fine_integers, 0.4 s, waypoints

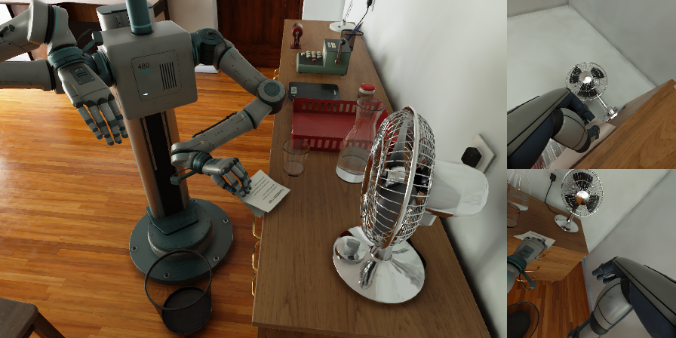R 417 -210 1034, 0 0 -100, 97 25 0, 93, tips 15 -10 122, 21 103 119, 4 105 123, -13 105 119, -28 102 98. L 556 47 803, 74 33 -58, -53 -25 -81, 0, tips 16 -42 120, 21 -56 121, 4 -55 123, -13 -51 120, -28 -53 107. Camera 1097 -268 1429, -63 41 -65, 54 84 1
41704,-20989,103360,-19265,-24757,23,9310,1486,-975,12203,2126,10341,11905,395,10508,12290,-1254,10538,11946,-2837,10150,9842,55619,4747,80256,-19121,12267,-6461,0,1563,-4245,11993,2111,-5577,12132,382,-5491,12258,-1260,-5142,11950,-2782,-5319,10688

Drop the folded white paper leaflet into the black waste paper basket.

41725,-20940,103367,-19266,-24760,31,9310,1481,-970,12204,2128,10337,11907,393,10506,12291,-1256,10535,11947,-2838,10148,9843,54902,4441,80314,-19149,12281,-6432,0,1548,-4096,12052,2050,-5284,12036,390,-5415,12232,-1258,-4974,11948,-2782,-5174,10679
